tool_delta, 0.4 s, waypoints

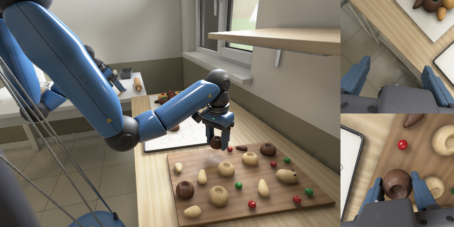R 144 389 560, 3 100 1, 68 -2 -74, 50. L -310 286 972, 35 85 39, 74 0 -67, 94. Base. Camera 459, -3 43 90, 100 6 0

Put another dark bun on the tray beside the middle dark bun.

R532364481501502491499 L500500500 B500500500
